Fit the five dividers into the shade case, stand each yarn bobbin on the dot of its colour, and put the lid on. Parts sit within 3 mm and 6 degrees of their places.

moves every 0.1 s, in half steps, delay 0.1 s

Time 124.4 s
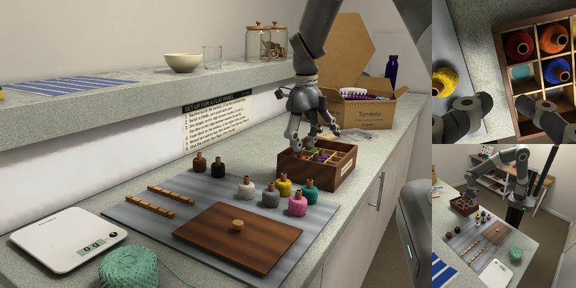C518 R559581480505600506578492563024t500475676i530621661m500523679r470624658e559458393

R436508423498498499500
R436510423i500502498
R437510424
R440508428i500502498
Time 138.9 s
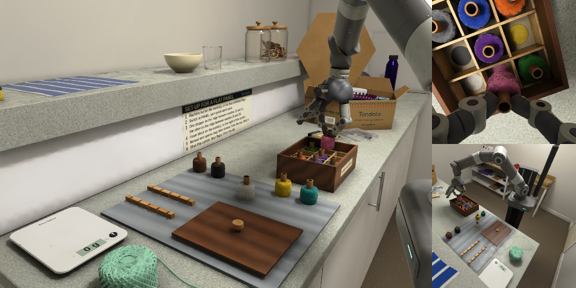C518 R593583522496600506448493585012t500481676i530609669m500516678r470609669e575474429

R500550500e496516517
R501540498e497516515
R500530500
R500518500
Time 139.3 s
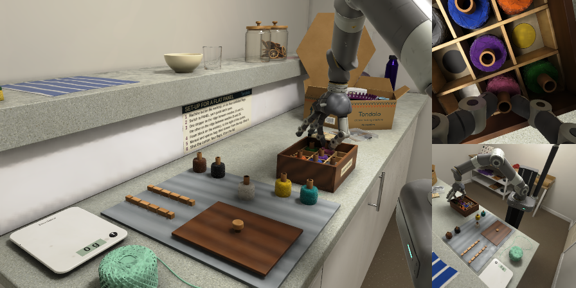C518 R593593522496600506448493585012t500481676i530609669m500516678r470609669e573478433

R501510498t500503499m500497499
Rt500501500m500499500
Rt500498500m500501500
Rt500497500m500503500
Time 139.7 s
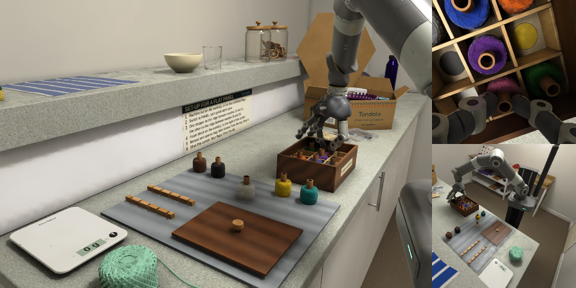C518 R593595522496600506448492585013t500481676i530609669m500517678r470609669e573479434

Rt500495500m500504500
hold
R500500500
Ri500505496r500505497
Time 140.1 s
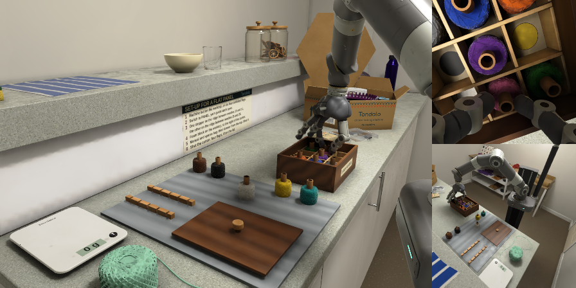C518 R593595522496600506448493585021t500477676i530609669m500521678r470609669e573479434

Ri500507495r500506496
Ri500506496r500506496
hold
hold
R500474500
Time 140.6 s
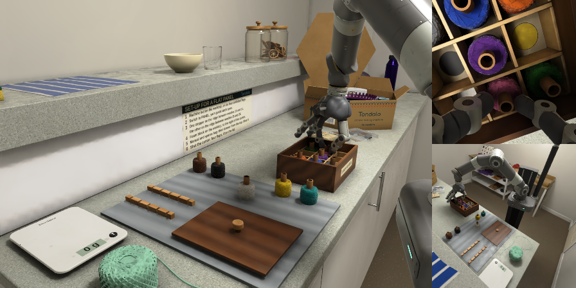C518 R593595522496600506448493585021t500476676i530615665m500521678r470615665e573479434

R498446496
R488428485i500504496r500505496
R475430469499502502500t500499500i500507495m500501500r500507495
R457460448499506502500i500508494r500507494
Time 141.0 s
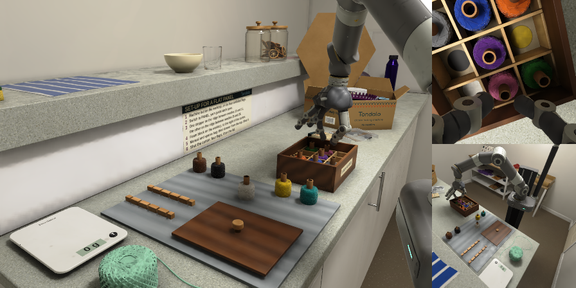C518 R592585521496600507448492585022t500476676i530616664m500521678r470616664e574474429

R444492432498508499500i500506495r500505496
R436506425498508499500r500503497
R437508424500506500500i500502498
R440508423500506500500i500504496e477472440
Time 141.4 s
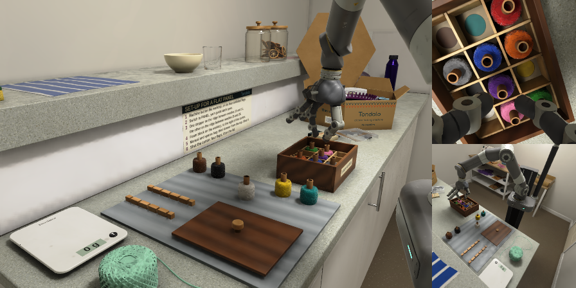C518 R580581507496600507453492588023t500476676i530622660m500522678r470624657e570465416

R439508422498508499500r500504496
R437508424498508499500r500505496
R439506425500508500500i500503497
R437506424500508500500
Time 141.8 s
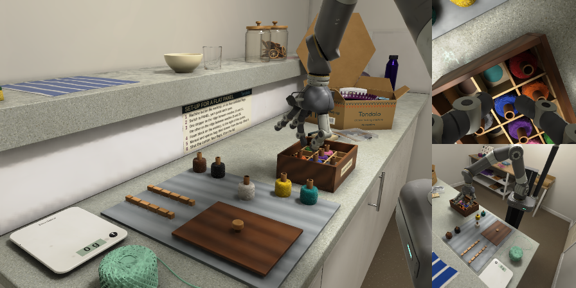C518 R566582490496600507458492591023t500476676i530622660m500522678r470622660e566459403

R437508424498506499500r500501499
R439508425498506499500i500503497
R443508430500508500500
R454506442500506500500
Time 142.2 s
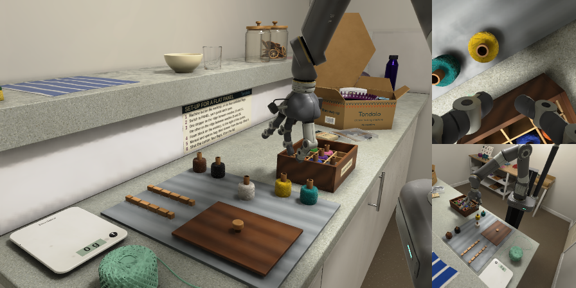C518 R552584473497600508464492593023t500476676i530621661m500522678r470625657e565455390

R465504458497504501500i500503497
R481502481
R496500495i500503497
R501500498500500500500i500503497
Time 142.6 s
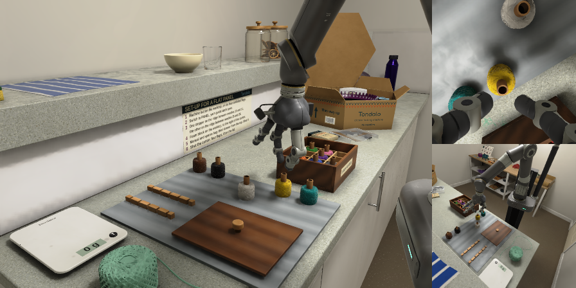C518 R544585464497600508467492594023t500476676i530619662m500522678r470625657e565453385

R500500500i500503497
Ri500503497
Ri500503497
Ri500504496
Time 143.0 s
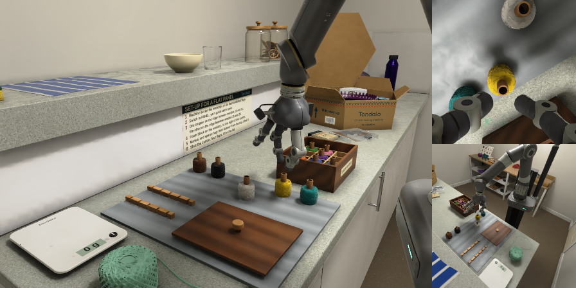C518 R544585464497600508467492594023t500476676i530616664m500522678r470625657e565453385

R500512500
R502536501i500506495
R501548503
R501546503
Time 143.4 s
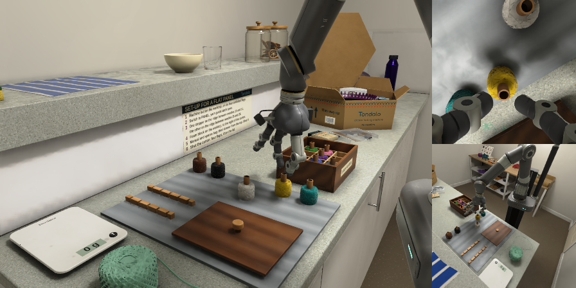C518 R544590464498600508467492594023t500476676i530616664m500522678r470625657e563455386

R502530501i500505496
R501512498i500505496
R500502500i500505496
Ri500505496
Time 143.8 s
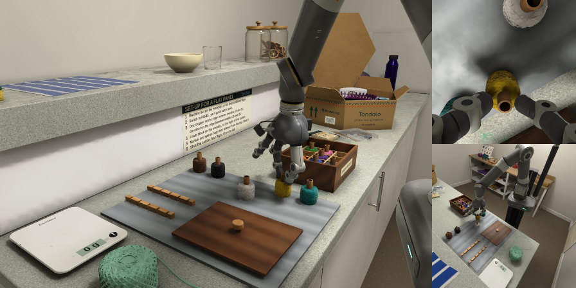C518 R544596464498600508467492594023t500476676i530621660m500522678r470625657e559457390

Rt500505500m500494500
hold
Rt500505500m500494500
Rt500505500m500494500
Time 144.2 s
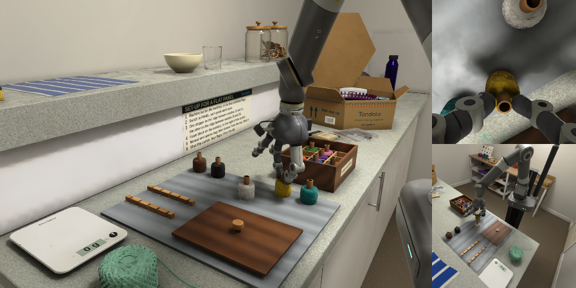C518 R544596464497600508467492594015t500479676i530623659m500518679r470625657e559457390

Rt500502500m500499500
Rt500503499i500501499m500495498r500498502
Rt500503498i500497502m500494497r500495504
Rt500505498i500495504m500492497r500493506
R500486500i500496504r500494505
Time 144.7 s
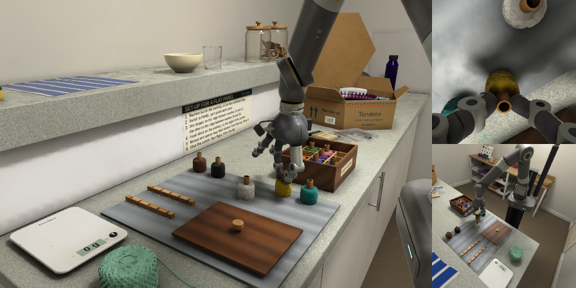C518 R544596464497600508467492594013t500480676i530621660m500516678r470623659e559457390

R500464500i500499501r500493506
R500436500m500494498
R500412500
R509410515500504500500i500499501r500500499e538478470
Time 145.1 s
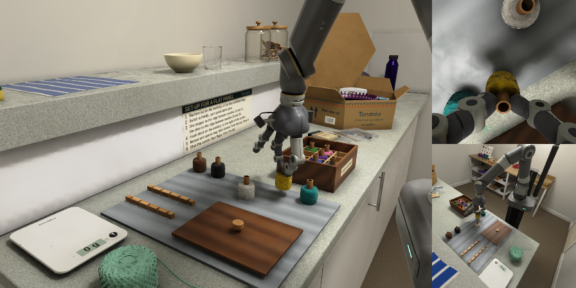C518 R544588464497600508467492594012t500480676i530616664m500516678r470615665e564454386

R523424541498512499500
R533452567498520499500
R543484588498526499500r500495503
R549502594498528499500
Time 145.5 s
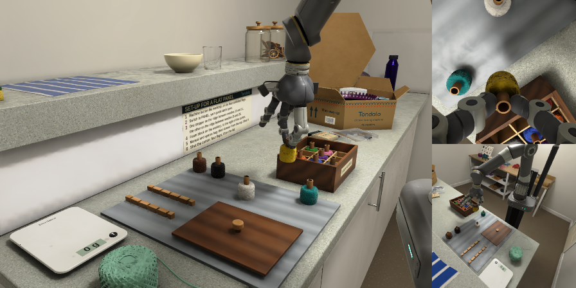C518 R548571472498600508475492597012t500480676i530616665m500516678r470614665e568452384

R548508595500528500500
R549508594502528501500
R549506594503528499500
R549506594501528498500
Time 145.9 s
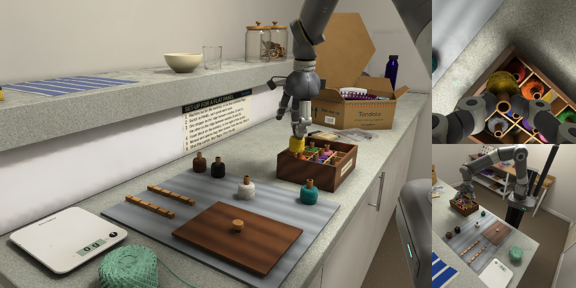C518 R560572493500600507497493600012t500480676i530616665m500516678r470609669e560460400

R547506593500528500500
R542504582502524501500
R535502563502520501500
R521502537503512499500
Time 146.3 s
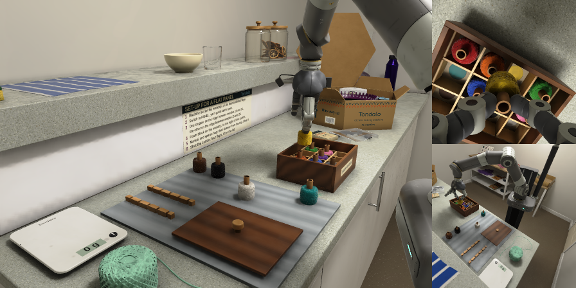C518 R570574514501600506518494598012t500480676i530616665m500516678r470609669e558471417

R506500516503504499500
R501498503
hold
hold
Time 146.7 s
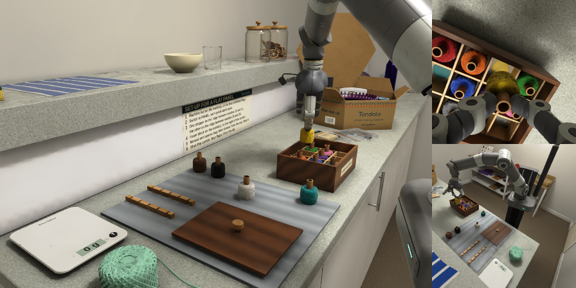C518 R573574519502600507523493597012t500480676i530616665m500516678r470609669e558474421

R499514502
R501530503
R501544503e488520511
R499552502
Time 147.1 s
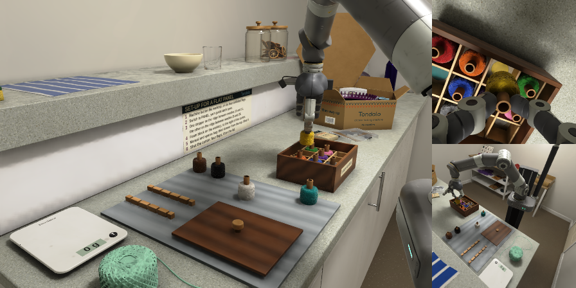C518 R573577519502600507523493597012t500480676i530616665m500516678r470609669e558475422

R498554499
R501550498
R501542498
R500534500
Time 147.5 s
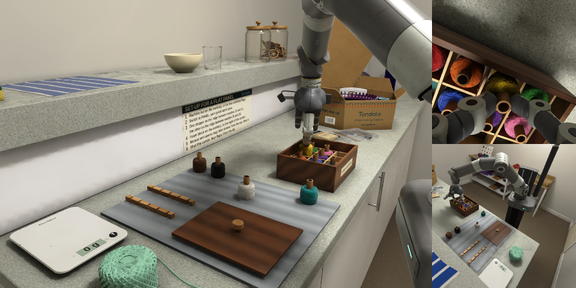C518 R573589519502600507523493597012t500480676i530616665m500516678r470609669e555480426

R500524500
R500514500t500504499m500495499
R500506500t500501500m500498500
Rt500499500m500501500
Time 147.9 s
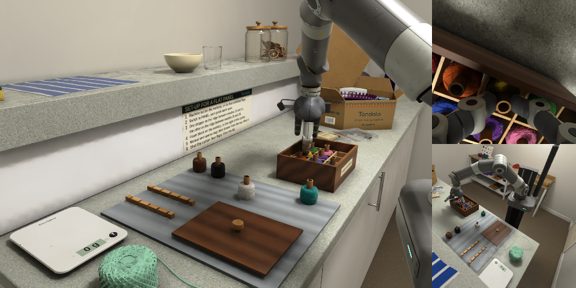C518 R573595519502600507523493597012t500480676i530616665m500516678r470609669e555482427

Rt500497500m500502500
Rt500496500m500503500
Rt500496500m500504500
Rt500496500
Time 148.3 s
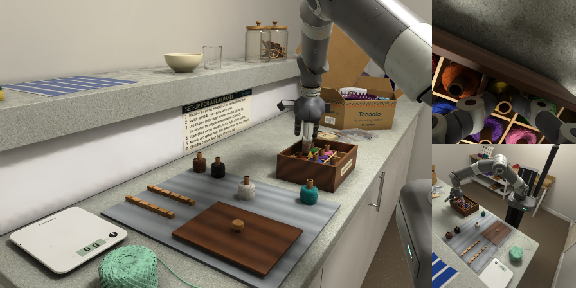C518 R573595519502600507523493597016t500479676i530616665m500518679r470609669e555483427

Rt500497500m500503499
Rt500497500m500501500
hold
hold
hold
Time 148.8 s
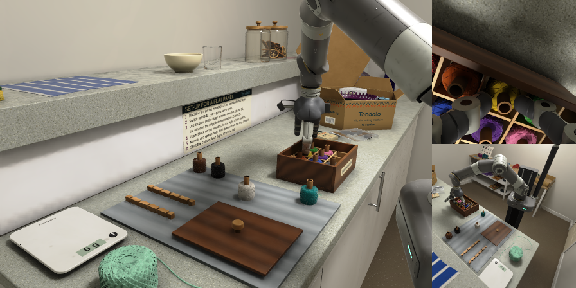C518 R573595519502600507523493597023t500475676i530616665m500521679r470609669e555483427

R500472500
R497444498
R481428492500506500500t500502500i500504497r500507495
R461432487500510500500t500501500i500506495m500501499r500511492
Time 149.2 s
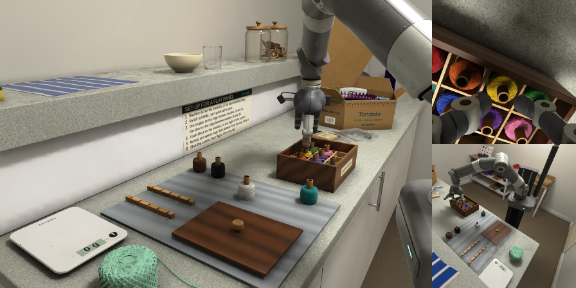C518 R572587519502600507524493597024t500474676i530616665m500521679r470609669e555480425

R432462480500516500500i500506495r500512491
R410494473500522500500i500505495r500509493
R403508470498524499500i500505496m500501500r500506495e444518466
R403508470498524499500i500504496r500504497
